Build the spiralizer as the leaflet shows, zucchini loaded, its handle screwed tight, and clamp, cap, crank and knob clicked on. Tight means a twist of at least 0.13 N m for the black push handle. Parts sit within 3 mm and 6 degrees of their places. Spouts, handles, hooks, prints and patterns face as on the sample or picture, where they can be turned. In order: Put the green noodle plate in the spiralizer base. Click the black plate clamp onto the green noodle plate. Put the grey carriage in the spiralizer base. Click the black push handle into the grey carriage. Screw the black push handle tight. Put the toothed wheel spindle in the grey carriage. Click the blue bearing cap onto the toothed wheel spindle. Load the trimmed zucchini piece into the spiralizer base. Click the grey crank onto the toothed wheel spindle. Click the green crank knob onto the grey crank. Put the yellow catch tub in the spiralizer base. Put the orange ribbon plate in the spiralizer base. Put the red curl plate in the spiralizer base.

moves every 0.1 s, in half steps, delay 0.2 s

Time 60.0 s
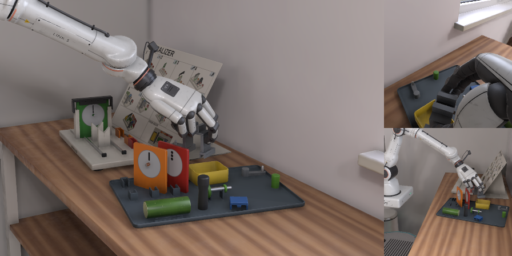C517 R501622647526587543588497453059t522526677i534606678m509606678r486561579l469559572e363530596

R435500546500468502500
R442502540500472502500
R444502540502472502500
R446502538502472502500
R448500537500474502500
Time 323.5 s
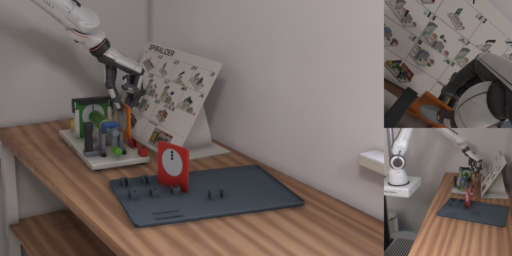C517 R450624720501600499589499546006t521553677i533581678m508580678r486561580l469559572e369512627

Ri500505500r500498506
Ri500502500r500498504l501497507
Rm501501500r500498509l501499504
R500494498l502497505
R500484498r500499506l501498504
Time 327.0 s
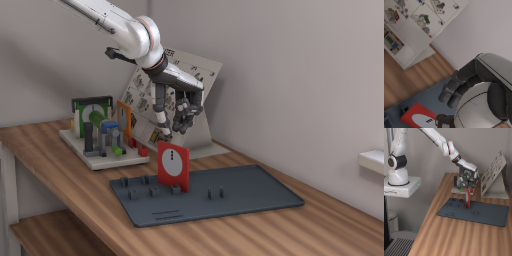C517 R491617634504600503566495575021t521545677i533587678m509588678r486557593l470556585e378510601

hold
hold
R496498501
R496498503
hold
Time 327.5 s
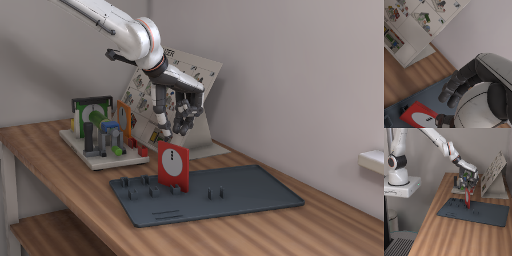C517 R491617634504600503566495575021t521545677i533587678m509588678r486557593l470556585e378510601

hold
hold
R498520498
R498542498
R498548498
R498540500t500503500i500499500m500497500
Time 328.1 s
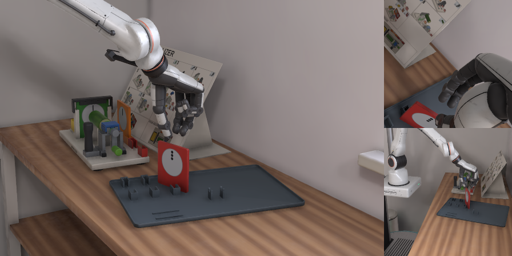C517 R491620634504600503566495575021t521545677i533587678m509588678r486557593l470556585e380511601

R498526500t500505500i500496500m500495500
R498512498t500505500m500495500
R498502498t500505500i500496500m500495500
Rt500504500i500496500m500495500
Rt500504500i500496500m500495500
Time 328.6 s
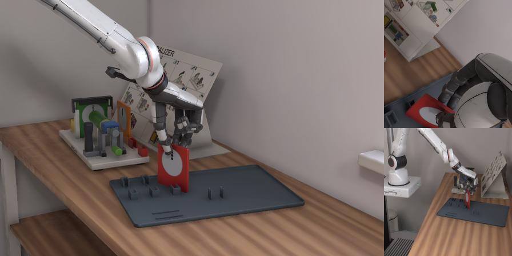C517 R491629634504600503566495575012t521550677i533584678m509583678r486557593l470556585e383512601

Rt500504500i500496500m500495500
Rt500499500i500496500m500500499
Rt500502499i501500500m500498499
Rt501511497i499497499m499495498r500500499l500500499
Rt502521493i498493497m499490496r500500496l500500496
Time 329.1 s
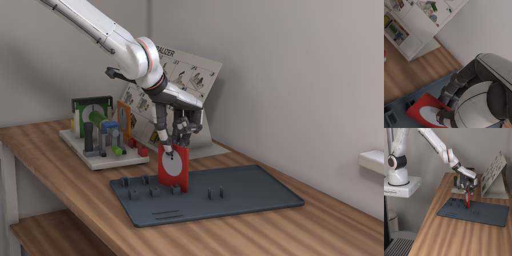C517 R491628635504600503566495575005t521552677i534579678m509578678r486557593l470556585e383512601

Rt503526490i497489495m499488494l501500496
Rm499488494r500500496l501501496
Rt502524491r500500496l501501496
Ri498488496r500500496
R500494498r500501496l500501497
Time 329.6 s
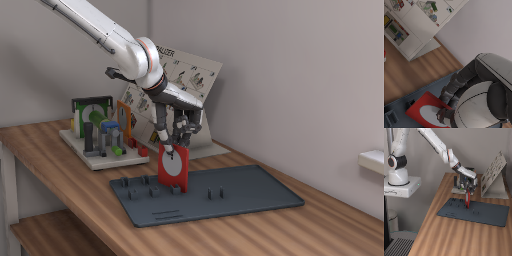C517 R491629634504600503566495575002t522555676i533579677m509578678r486557589l470556580e383512601

R500476498r499501496l500501497
R498454500
R496438503r499501497l500501497
R495436507500502502500
R483440531502506502500
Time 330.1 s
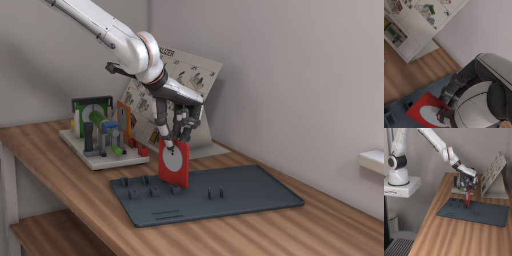C517 R491624634504600503566495575002t521555676i533579678m509577678r486558583l470558575e380511601

R468448560502510500500r500502498l500501499
R457460580500512498500
R452472589500514498500
R451482592500514500500
R452486587500514500500
